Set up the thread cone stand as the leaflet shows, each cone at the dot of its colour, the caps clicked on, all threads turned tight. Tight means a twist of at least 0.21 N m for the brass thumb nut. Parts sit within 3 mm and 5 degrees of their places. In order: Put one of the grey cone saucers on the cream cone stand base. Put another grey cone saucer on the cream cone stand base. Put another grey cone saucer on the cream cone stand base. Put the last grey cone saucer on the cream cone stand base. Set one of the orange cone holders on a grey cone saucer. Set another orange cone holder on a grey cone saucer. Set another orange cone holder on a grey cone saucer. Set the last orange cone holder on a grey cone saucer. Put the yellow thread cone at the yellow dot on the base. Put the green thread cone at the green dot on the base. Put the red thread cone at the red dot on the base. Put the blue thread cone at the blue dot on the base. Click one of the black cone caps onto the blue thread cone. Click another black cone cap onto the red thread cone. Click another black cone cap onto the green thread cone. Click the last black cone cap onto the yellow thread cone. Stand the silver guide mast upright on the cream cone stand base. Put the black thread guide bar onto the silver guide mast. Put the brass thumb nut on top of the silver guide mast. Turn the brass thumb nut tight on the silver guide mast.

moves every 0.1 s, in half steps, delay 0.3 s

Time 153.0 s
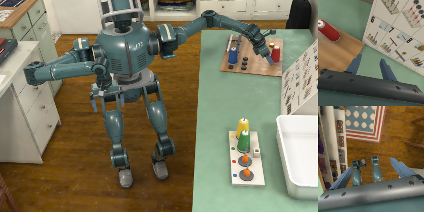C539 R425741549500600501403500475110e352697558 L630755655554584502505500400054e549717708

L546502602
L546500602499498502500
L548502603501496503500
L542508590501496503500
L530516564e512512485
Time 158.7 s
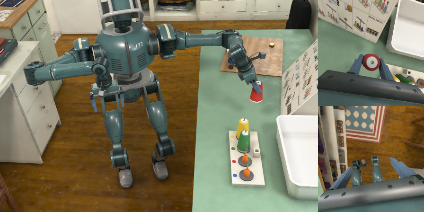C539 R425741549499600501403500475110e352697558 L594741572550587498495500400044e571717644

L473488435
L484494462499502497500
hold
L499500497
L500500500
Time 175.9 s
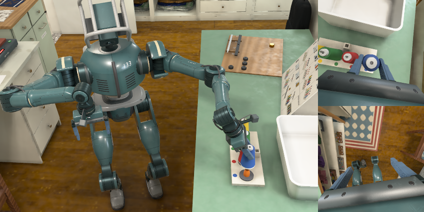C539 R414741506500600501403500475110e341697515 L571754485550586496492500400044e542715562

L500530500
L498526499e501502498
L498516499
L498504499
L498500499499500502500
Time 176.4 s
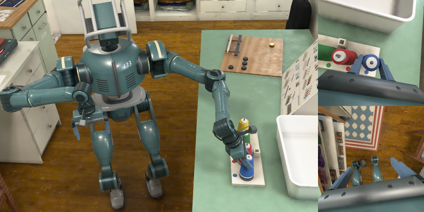C539 R414741506500600501403500475110e341697515 L572767485550586496492500400044e543720562

hold
L498500499499500502510
L498500499500500500509
hold
hold
L499496502
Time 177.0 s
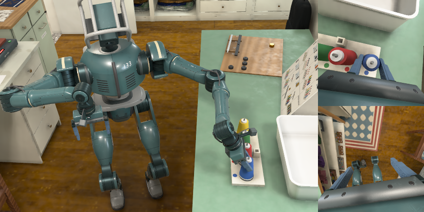C539 R414741506500600501403500475110e341697515 L571769485550586496492500400044e543720562

L490478505
L481454506
L487424512
L498404523
L508404543500502500500
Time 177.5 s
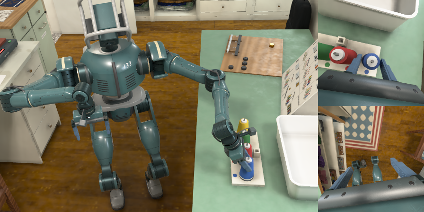C539 R414741506500600501403500475110e341698515 L570767485550586496492500400053e543719562

L511418564502506501500
L515454586502510501500
L518488602502512501500
L521512612502514501500
L519520611499514502500
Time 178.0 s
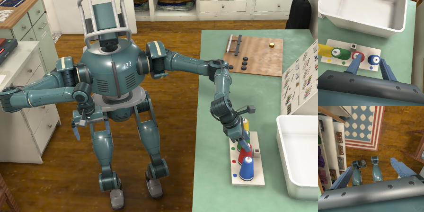C539 R414741506500600501403500475110e341698515 L570745494550586495490500401053e548711570

L518522609499514502500
L518522609502514501500
L519522611502514501500
L520520609501514503500
L520520609501512503500
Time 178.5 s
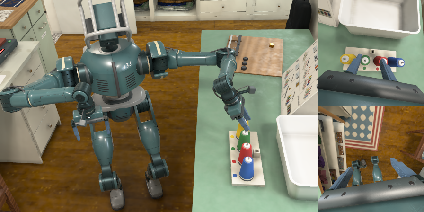C539 R414741506500600501403500475110e341698515 L574746522549586488478499403053e560715600

L518520609502512501500
L518518609500514500500
L518518609500514500500e448524619
L518518609499514502500
L518520607499514502500
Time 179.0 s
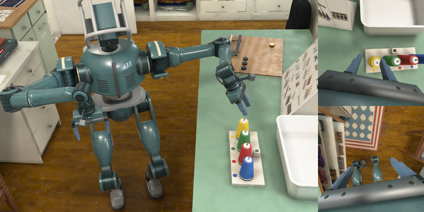C539 R414741506500600501403500475110e341698515 L579751551547586483466500406053e557719633

L519520611502514501500
L520518609502514501500e419524587
L518518609500514500500e416526573
L518518607500514500500e415526565
L518518607500514500500e416518554
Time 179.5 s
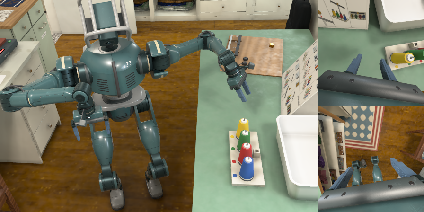C539 R414741506500600501403500475110e341697515 L584756580544586477454500411053e540725663

L518518602500512500500e425520541
L513512575500510500500
L508508543
L506504525500504500500e489512502
L504502523e489524500
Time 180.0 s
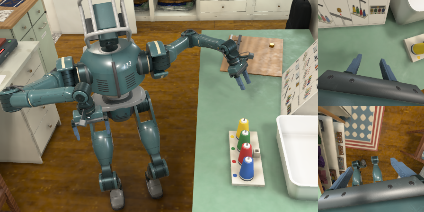C539 R414741506500600501403500475110e341697515 L589761608541586471443500418053e519731679

L508502524501504498500e496558488
L508500524e508608460
L506500524503502499500e518636432
L506502524503502499500e523624419
L506502530502504501500e525602413
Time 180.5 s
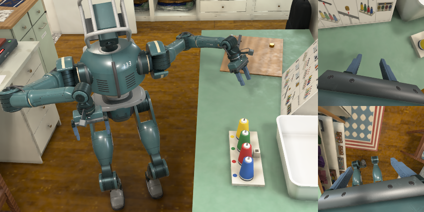C539 R414741506500600501403500475110e341697515 L590762617540586469439500420053e514738680

L512506560500506500500e525586409
L518514592500510500500e516554433
L518520609502514501500e505516481
L518520613502514501500e495486519
L518518613502514501500
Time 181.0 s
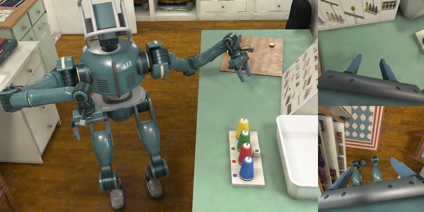C539 R414741506500600501403500475110e341697515 L592763626539586468436500423053e519768660

L519518611502514501500
L521516612503514499500e501458537
L521516612501512498500e509452533
L519518611501512498500e515444533
L518518607503512499500e519438528
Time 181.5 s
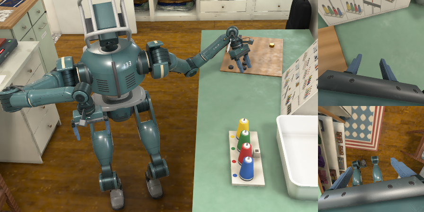C539 R414741506500600501403500475110e341697515 L596769655533587463427499432053e519765662

L515524582503510499500
L509526550503506499500
L506518524
L504506508
hold
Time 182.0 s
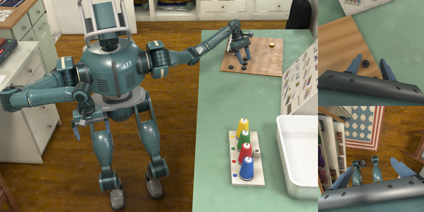C539 R414741506500600501403500475110e341697515 L600774681530586459419499441053e523752669

L499500502
hold
hold
L500520500500500500493
L498540499
L498548499
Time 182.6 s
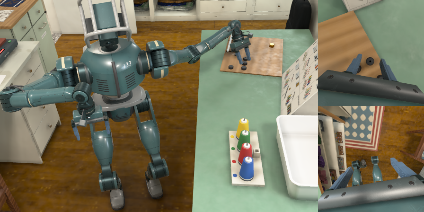C539 R414741506500600501403500475110e341697515 L601776684529586459419500442053e523750670

L499542497
L501526498
L500510500
hold
hold
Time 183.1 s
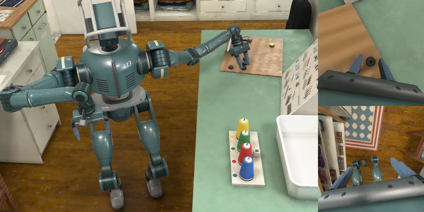C539 R414741506500600501403500475110e341697515 L600785684529586459419500442046e522754669

L500500500500500500460
L500500500500500500460
L500500500500500500460
hold
hold
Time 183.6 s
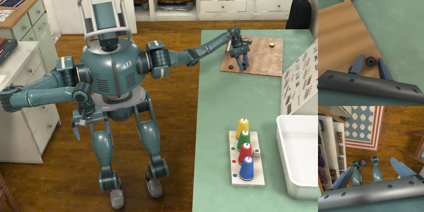C539 R414741506500600501403500475110e341697515 L600786684529586459419500442036e522754669

hold
L499488497
L499466496
L497452473500498500500e499506497
L491454437500494500500e490534486
L486464410500490500500e483552477
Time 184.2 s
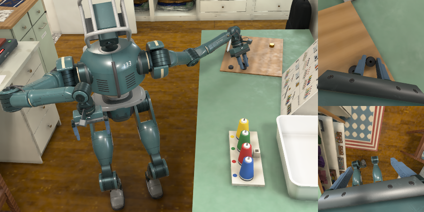C539 R414741506500600501403500475110e341697515 L600785684529586459419500442029e522754669

L484472398499488502500e483554470
L484478394497486501500e493554461
L484480392498486499500e505556444
L484478392498486499500e516552433
L485478395498486499500e520542433
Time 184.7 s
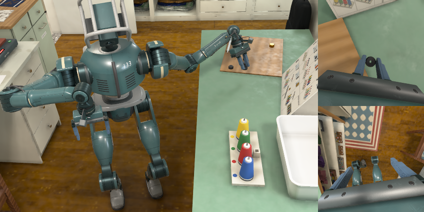C539 R414741506500600501403500475110e341697515 L598775665532587462424501435029e519762665

L486478393499488502500e517530447
L486478393499488502500e512516466
L484478394499488502500e508510477
L482480393498486499500e504502489
L482480393498486499500e507488511
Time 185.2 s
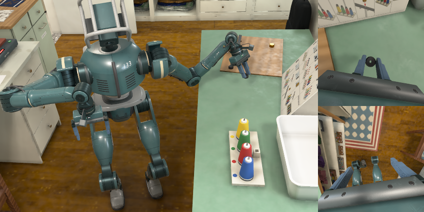C539 R414741506499600501403500475110e341697515 L594769637537587467432500426029e521775650

L482482393498488499500e513470528
L482482393499488502500e528454534
L484482394499488502500e540440532
L484482394498488499500e551426523
L484482394498488499500e561414514
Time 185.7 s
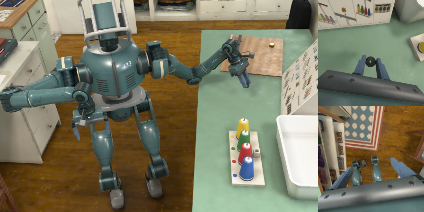C539 R414741506499600501403500475110e341697515 L590764609541587472442501418029e524773650

L484480394499486502500e573402499
L483482396499486502500e576396479
L483482396499488502500
L483482396500488500500
L485480396498486499500
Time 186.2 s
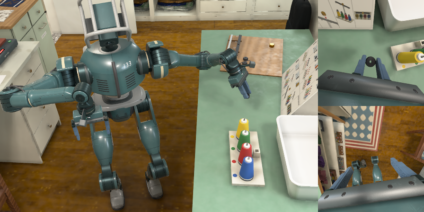C539 R414741506500600501403500475110e341697515 L586758581544587477453501412029e538753654

L485478395498486499500
L485478395500486500500
L484478394500486500500
L483480396500486500500
L485480396498486499500e504412395
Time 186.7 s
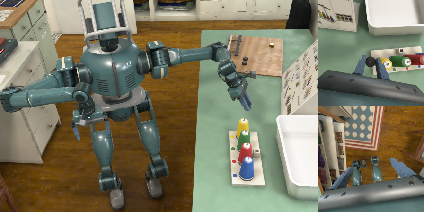C539 R414741506500600501403500475110e341697515 L581753553547586482464500407029e555729637

L485480396498488499500e492420393
L485476395498488499500
L484478394500488500500
L484478394498486499500
L483478396498486499500
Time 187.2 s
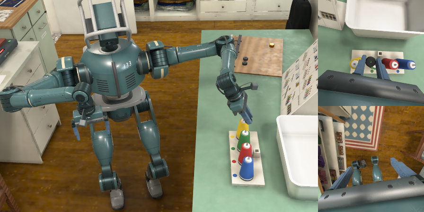C539 R414741506499600501403500475110e341697515 L577748525549587488476500403029e559705609

L484478394498488499500
L483494400500490500500
L486522412498492499500
L492544435499494497500
L498550465
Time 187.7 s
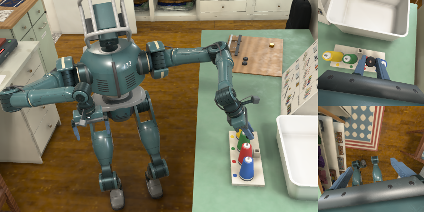C539 R414741506499600501403500475110e341697515 L573742497549587494488500401029e549695578

L500538487
L501520498
Le499494502
hold
hold
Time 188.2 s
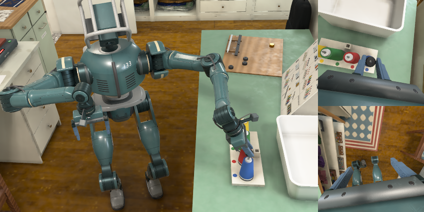C539 R414741506500600501403500475110e341697515 L571752485550586496492500400029e540700562

hold
L501506498
L500510494
L498514493
L499516497
L500518500
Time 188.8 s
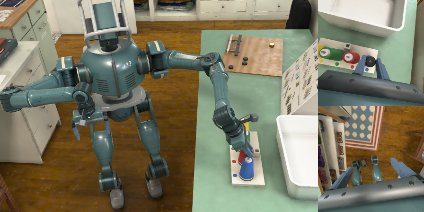C539 R414741506500600501403500475110e341697515 L571753486550586496492500400029e540700562

L499520502
L498520499
L498520499
L497524501
L499532502501500503500
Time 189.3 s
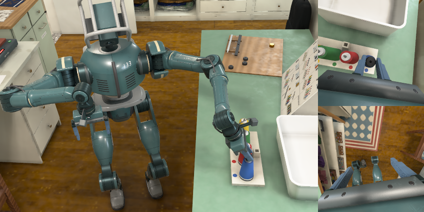C539 R414741506500600501403500475110e341697515 L571757485551586496492500400029e540702561

L499538502
L497542501
L497536501
L497530501
L497522501
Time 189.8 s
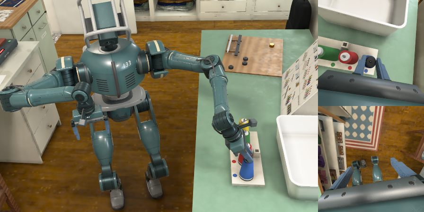C539 R414741506500600501403500475110e341697515 L571758485552585495492499400029e540702561

L497516501
hold
L497514501
hold
hold
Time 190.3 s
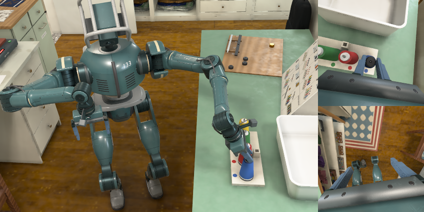C539 R414741506500600501403500475110e341697515 L571758485551586495492499400029e540702561

L501502498500500500500
hold
hold
hold
L500500500
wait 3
L500500500500500500517
hold
hold
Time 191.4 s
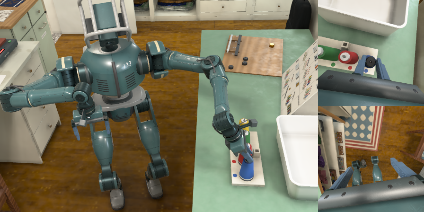C539 R414741506500600501403500475110e341697515 L571758485551586495492499400029e540702562

hold
L497498501
L488486504501500503500
L482470515
L489452536
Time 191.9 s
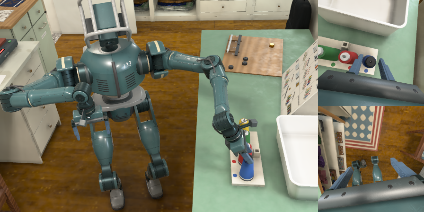C539 R414741506500600501403500475110e341697515 L571758485551586495492499400046e540702562

L505446562502498501500
L515468586502496501500
L520496603500496500500
L521512610500494500500
L521512610502494501500
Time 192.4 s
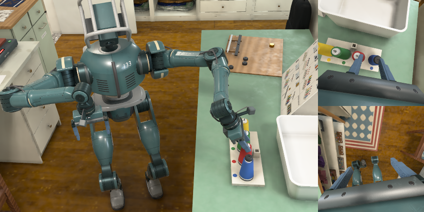C539 R414741506500600501403500475110e341697515 L569748494550586496493500400046e544697569

L519512611502494501500
L520512609
L520512609502494501500
L520512609502494501500
L520510608500494500500
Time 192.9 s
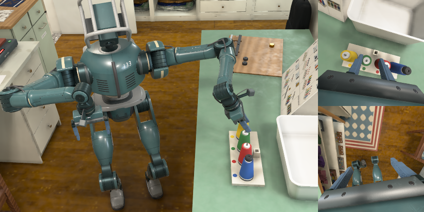C539 R414741506500600501403500475110e341697515 L574750523550586498497499400046e556700595

L520510608500494500500
L520512609
L520512609502496501500
L520512608502494501500
L521512606502494501500
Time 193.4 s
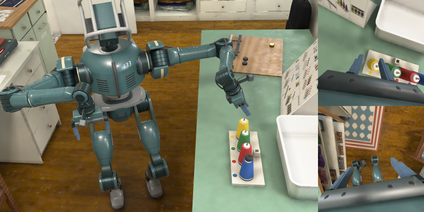C539 R414741506500600501403500475110e341697515 L580753552550586500502499400046e560716622

L518512607500494500500e453542587
L520512609500494500500e446520595
L520512609500494500500e440500593
L520512608e433494589
L520510608502496501500e431498579
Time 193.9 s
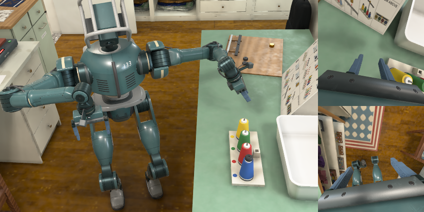C539 R414741506500600501403500475110e341697515 L585756580550587503507499400046e551733646

L520510608500494500500e429510566
L520512608500494500500e428518557
L520512608500494500500e428520550
L522512608500494500500e431518543
L520510601e442514530
